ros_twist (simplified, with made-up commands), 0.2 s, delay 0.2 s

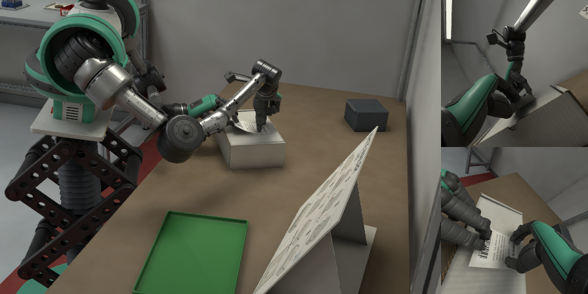R 510 26 94, 1 0 -100, 20 98 0, 36, tips 15 21 124, 24 72 125, 6 71 125, -10 40 66, -22 39 60. L 426 10 110, 84 11 -53, -52 -5 -85, 0, tips 15 -40 124, 23 -54 125, 6 -53 125, -10 -43 56, -22 -41 51. Base. Camera 294 -1463 748, 6 90 -44, 100 -5 4

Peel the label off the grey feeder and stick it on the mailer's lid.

right_twist: {linear: {x: 0.000, y: 0.000, z: 0.000}, angular: {x: 0.00, y: 0.00, z: 0.00}}
right_gripper: {position: 0.034}
right_thumb: {thumb_x: 0.000, thumb_y: 0.000, thumb_z: 0.000}
right_index: {index_x: 0.000, index_y: 0.000, index_z: 0.000}
right_middle: {middle_x: 0.000, middle_y: 0.000, middle_z: 0.000}
right_ring: {ring_x: 0.000, ring_y: 0.000, ring_z: 0.000}
right_little: {little_x: 0.000, little_y: 0.000, little_z: 0.000}
left_twist: {linear: {x: 0.000, y: 0.000, z: 0.000}, angular: {x: 0.00, y: 0.00, z: 0.00}}
left_gripper: {position: 0.014}
left_thumb: {thumb_x: 0.001, thumb_y: 0.049, thumb_z: 0.000}
left_index: {index_x: 0.000, index_y: -0.037, index_z: -0.002}
left_middle: {middle_x: 0.000, middle_y: -0.038, middle_z: -0.001}
left_ring: {ring_x: 0.002, ring_y: 0.002, ring_z: 0.011}
left_little: {little_x: -0.002, little_y: 0.000, little_z: 0.011}
cmd_vel: {linear: {x: 0.000, y: 0.000}, angular: {z: 0.00}}
